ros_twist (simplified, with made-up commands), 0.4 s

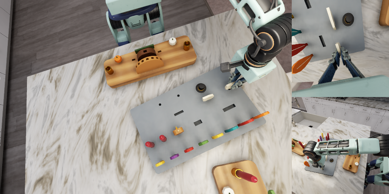R 610 350 80, 0 0 -100, -96 -27 0, 7. Camera 811 76 700, -33 -11 -94, 16 97 -17

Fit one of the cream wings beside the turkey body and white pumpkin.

twist: {linear: {x: -0.052, y: -0.050, z: 0.047}, angular: {x: 0.00, y: 0.01, z: 0.60}}
gripper: {position: 0.000}
